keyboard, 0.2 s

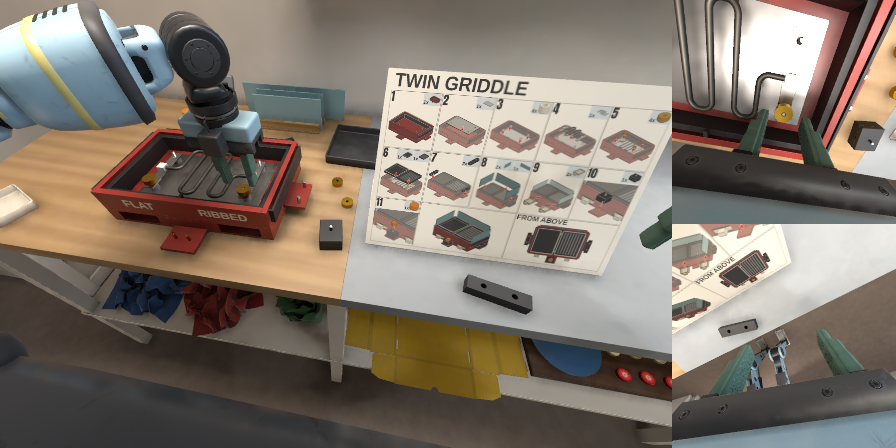R 393 238 162, 0 100 0, 91 0 -41, 80. L -179 330 389, 0 100 1, 99 1 -17, 39. Base. Head 10 50. Camera 433, 0 77 64, 100 0 0

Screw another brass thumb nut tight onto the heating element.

L> d7 r26 w2 q4 l1
